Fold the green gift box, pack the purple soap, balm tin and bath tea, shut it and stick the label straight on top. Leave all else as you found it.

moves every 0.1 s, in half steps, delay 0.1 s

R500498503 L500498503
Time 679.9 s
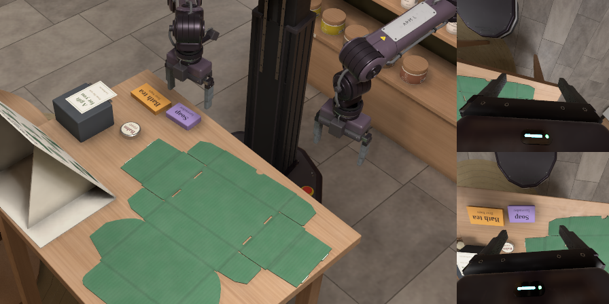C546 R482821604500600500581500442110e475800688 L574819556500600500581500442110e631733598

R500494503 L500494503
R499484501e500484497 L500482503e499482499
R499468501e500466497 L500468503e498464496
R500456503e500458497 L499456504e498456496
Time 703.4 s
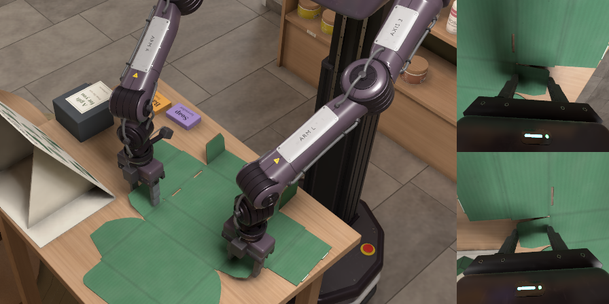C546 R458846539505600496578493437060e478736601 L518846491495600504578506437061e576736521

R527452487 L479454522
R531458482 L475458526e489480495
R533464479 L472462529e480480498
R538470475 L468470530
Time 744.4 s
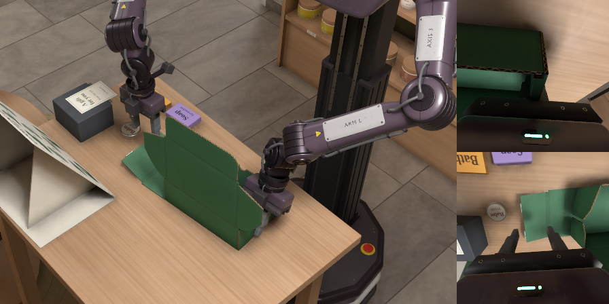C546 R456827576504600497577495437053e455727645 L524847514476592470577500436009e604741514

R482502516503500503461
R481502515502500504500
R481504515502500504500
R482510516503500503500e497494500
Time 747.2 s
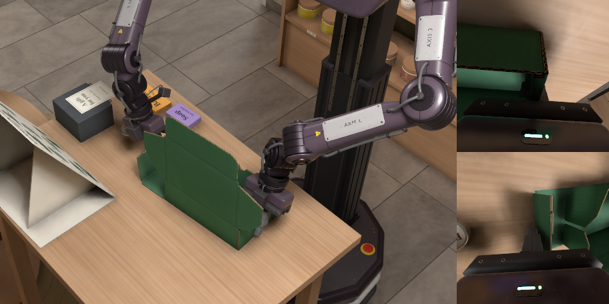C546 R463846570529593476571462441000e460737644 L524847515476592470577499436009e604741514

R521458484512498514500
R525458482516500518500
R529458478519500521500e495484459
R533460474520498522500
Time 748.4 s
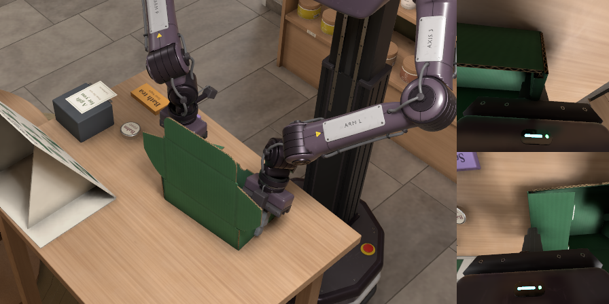C546 R482826554500600499577499436000e463733621 L524847515476592471577500436009e604741514

hold
hold
R500500500
hold
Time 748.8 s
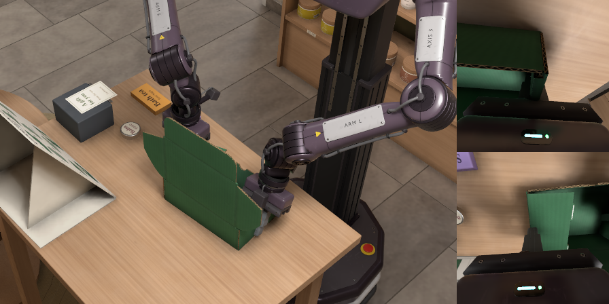C546 R483826554500600500577500436000e463733621 L524847515476592470577500436009e604741514

hold
hold
R500502500500500500540
R500502500500500500540
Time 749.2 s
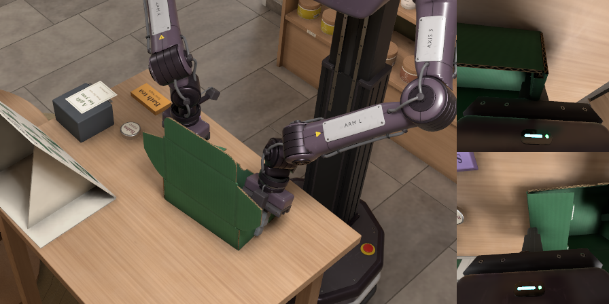C546 R482826554500600500577500436000e463733621 L524847515476592471577500436009e604741514

R500500500500500500540
R500500500500500500540
R501502499500500500540
R501502499500500500540
R501502499500500500533
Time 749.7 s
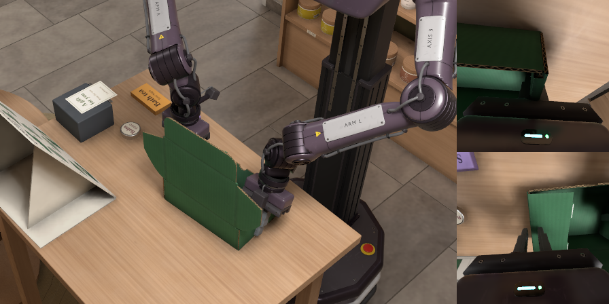C546 R482826554500600499577499436027e463733621 L524847515476593470577500436009e604741514

hold
hold
hold
R499508499496500504500
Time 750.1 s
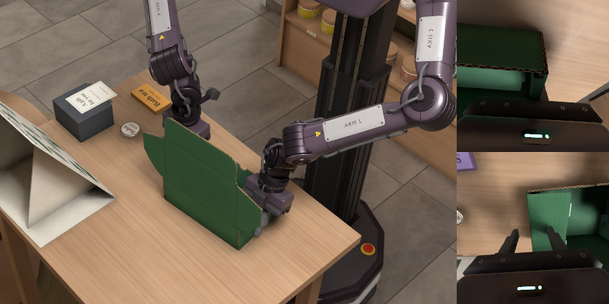C546 R483826554500600499577499436060e463733621 L524847515476593471577500436009e604741514

R496526496485500513500
R493542493478500520500
R490548493474500522500
R488550492471500525500
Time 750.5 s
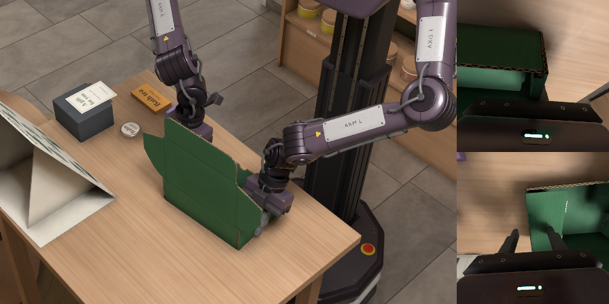C546 R482831553492599490577500437060e463736625 L524847515476593471577500436009e604741514

R487554493471500525500
R489544497475500520500
R492524500486500512500
hold
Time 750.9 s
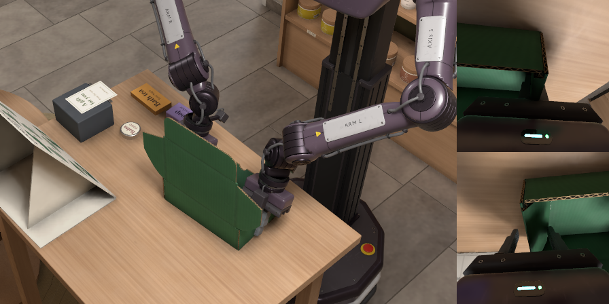C546 R480841551476592470577499437060e463740632 L524847515476593471577500436009e604741514

hold
hold
R497500500501500501460
R497500500501500501460
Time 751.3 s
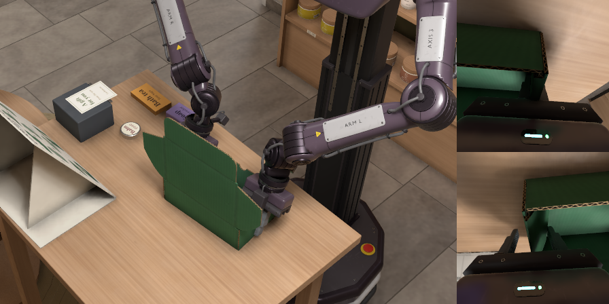C546 R480842551475591468578499437061e463740633 L524847515476593471577500436009e604741514

R497500500499500501460e498496493
hold
R494502503501500501460
R492502506501502501472
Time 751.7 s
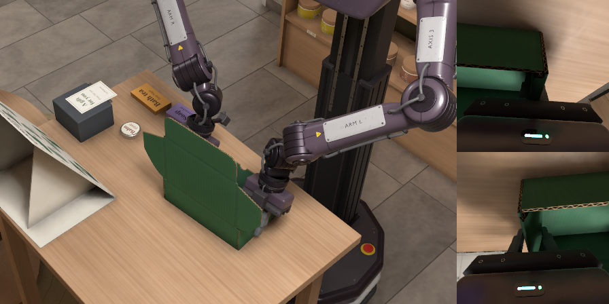C546 R481842550475591467578499437023e463739631 L524847515475593471577500436009e604741514

hold
hold
hold
hold
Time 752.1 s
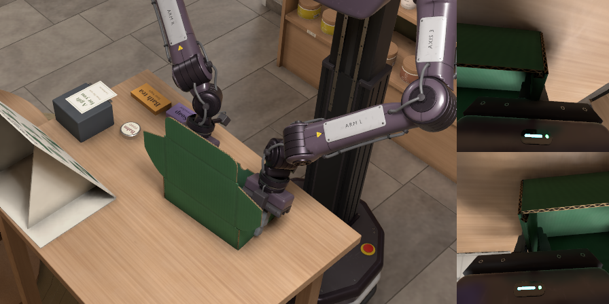C546 R480842551475591468577499437013e463739632 L524847515475593471577500436009e604741514

hold
hold
R497504500
R497514500
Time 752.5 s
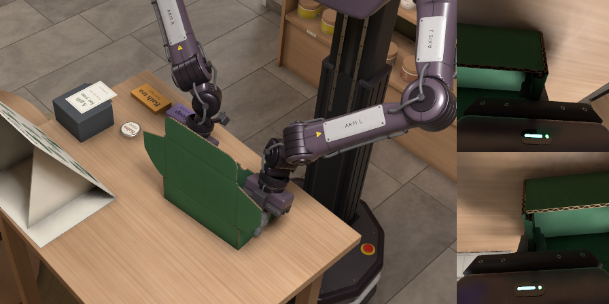C546 R480842551474591468577500436009e463739632 L524847515476593471577500436009e604741514

R497520500
R499526501
R500532503
R502532504
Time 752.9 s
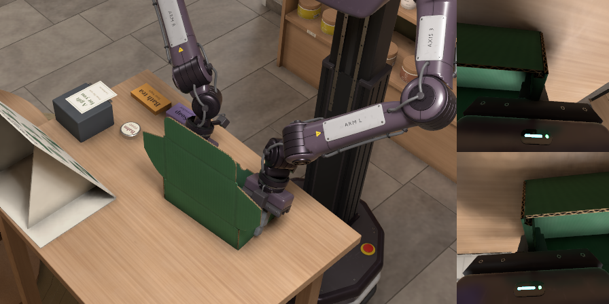C546 R480844551474591468577500436009e463740631 L524847515476593471577500436009e604741514

R502530507501498499500
R502534507
R503536508
R503536508
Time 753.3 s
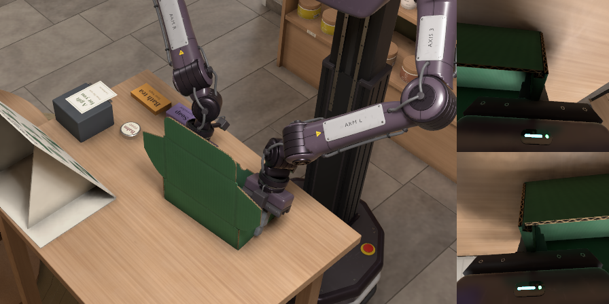C546 R480846551474591469577500436010e464741631 L524847515476593471577500436009e604741514

hold
hold
hold
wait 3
R499502499500500500500 L499502499500500500500
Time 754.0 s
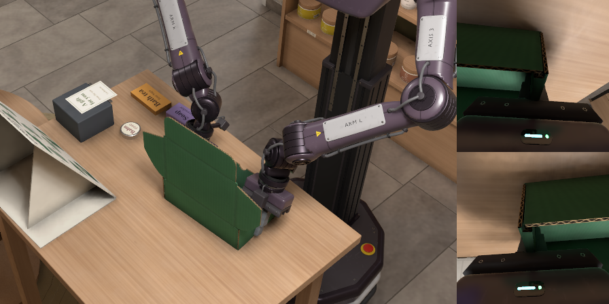C546 R480846552474592469577500436009e464741631 L524847515476593471577500436009e604741514

hold
hold
hold
hold
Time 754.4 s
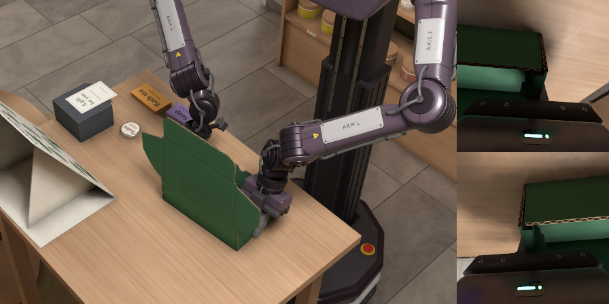C546 R479846551475592470577500436009e464742631 L524847514477593473577500436009e604741514

R503498503500500500500 L503498503500500500500
hold
hold
hold
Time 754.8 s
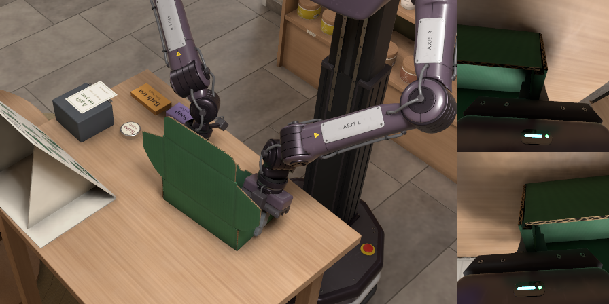C546 R479846551475592470577500436009e464741631 L524847514477594473576500436009e604741514

hold
R503500503500500500540 L503500503500500500527
R501500501500500500540
R501500501500500500540
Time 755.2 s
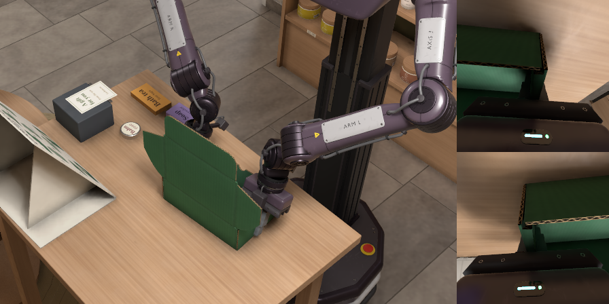C546 R480846551475592470577500436009e464741631 L524846514477594473576500436009e604741514

R501500501500500500540
R501500501500500500540
R501500501500500500540
R501500501500500500540
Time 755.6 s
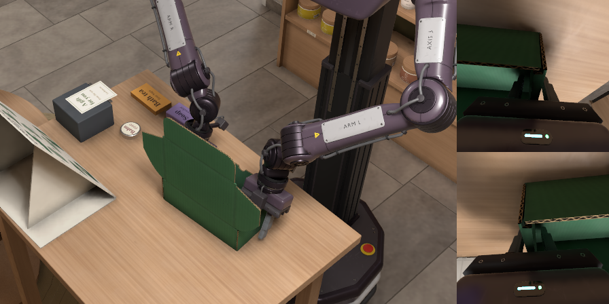C546 R480846551475592470577500436041e464741631 L524846514477594473576500436036e604741514

hold
hold
hold
hold
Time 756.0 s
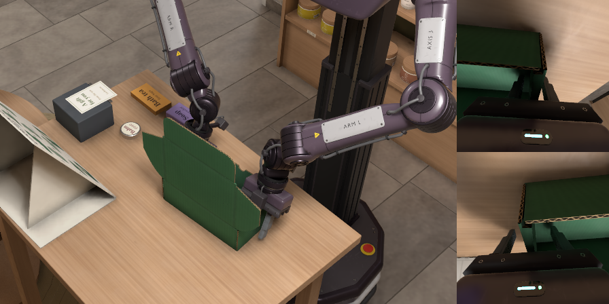C546 R480846551475592470577500436073e464741631 L524846514477594473576500435036e604741514

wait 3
R500500503497498503500
hold
R500500506499498501500
hold
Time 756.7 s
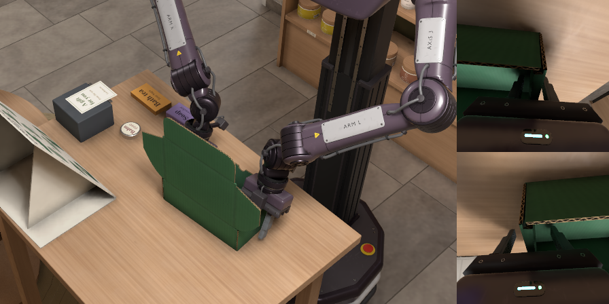C546 R480846551475592469577500436073e464741632 L524847514477594473576500436036e604741514

hold
R502506504499500501500 L501504501497500500500
R500528511503502508500 L507522501489500497500
R499550521509502514500 L514544502482500496500
